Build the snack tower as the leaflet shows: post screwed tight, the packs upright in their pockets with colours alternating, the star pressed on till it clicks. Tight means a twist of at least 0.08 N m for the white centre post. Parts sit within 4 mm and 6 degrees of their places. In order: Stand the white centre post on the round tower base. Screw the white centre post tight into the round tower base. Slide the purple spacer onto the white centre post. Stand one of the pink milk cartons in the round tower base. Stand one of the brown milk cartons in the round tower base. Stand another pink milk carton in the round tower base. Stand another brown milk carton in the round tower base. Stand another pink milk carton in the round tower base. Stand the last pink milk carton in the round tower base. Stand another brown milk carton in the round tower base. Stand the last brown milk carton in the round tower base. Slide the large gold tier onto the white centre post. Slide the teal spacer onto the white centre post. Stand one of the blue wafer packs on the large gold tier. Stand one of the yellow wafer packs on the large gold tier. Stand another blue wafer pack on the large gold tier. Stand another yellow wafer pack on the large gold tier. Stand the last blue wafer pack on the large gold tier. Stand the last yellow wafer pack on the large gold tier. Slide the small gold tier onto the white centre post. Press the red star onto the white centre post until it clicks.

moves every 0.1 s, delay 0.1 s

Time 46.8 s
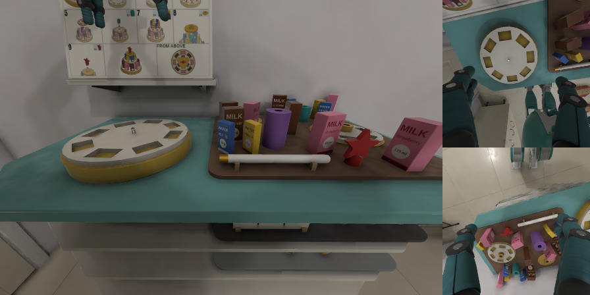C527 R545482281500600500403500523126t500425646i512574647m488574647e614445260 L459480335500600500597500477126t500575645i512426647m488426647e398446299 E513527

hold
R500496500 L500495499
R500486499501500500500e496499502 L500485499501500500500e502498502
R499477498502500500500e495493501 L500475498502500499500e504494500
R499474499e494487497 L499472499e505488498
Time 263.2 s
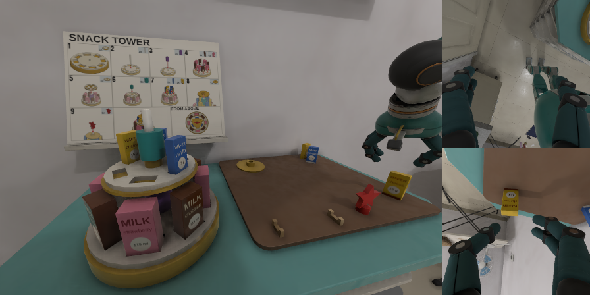C518 R613538336550581531444503582051t500465646i512534647m488533647e633456273 L405489222500600500582500557126t500575645i512426647m488426647e390448151 E465518

R506502499e499498501
hold
hold
R503508502500501500500e497496507
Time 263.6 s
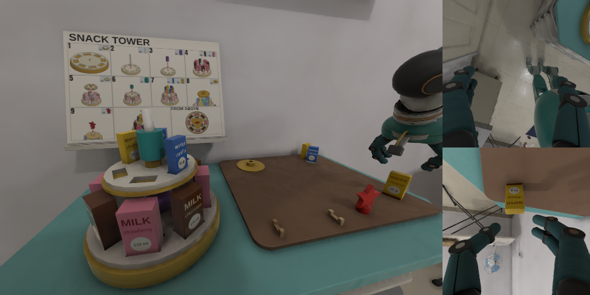C518 R616539336553579531449500586051t500465646i512534647m488533647e633455274 L405489222500600500582500557126t500575645i512426647m488426647e390448151 E465518

R506516503500502500500t500503500i500496500m500497500e493493514
R505520502i500498500e491493517
R501521501i500497500e490495519
R500518500t500505499i500497499m500497499e491497517
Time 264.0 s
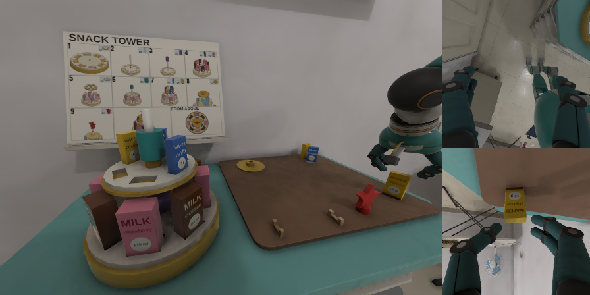C518 R618546337554579530451500587047t500468646i512532647m488531647e630453279 L405489222500600500582500557126t500575645i512426647m488426647e390448151 E465518

R500514499t500504500i500496500m500496500
R500508499t500505500i500489500m500490500
Rt500505500m500494500
Rt500505500i500495500m500495500
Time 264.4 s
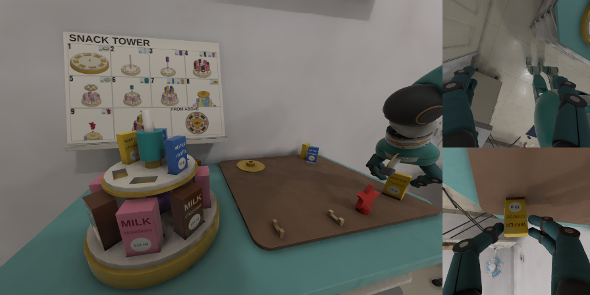C518 R618551337553579530451500587035t500473645i512525647m488525647e627452284 L405489222500600500582500557126t500575645i512426647m488426647e390448151 E465518

Rt500502500i500499500m500499500
Rt500506498i500496499m500496499
Rt500511497i500492498m500493498
Rt500512496i500490497m500492497
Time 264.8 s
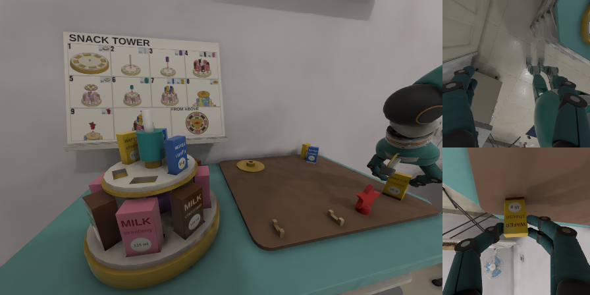C518 R618551337553579530451500587032t500475645i512524647m488523646e627452284 L405489222500600500582500557126t500575645i512426647m488426647e390448151 E465518

R499498500t500512497i500489497m500491498
R491491501t500508498i500491498m500495499
R481484501m500497500
R465486500499499501500m500498500
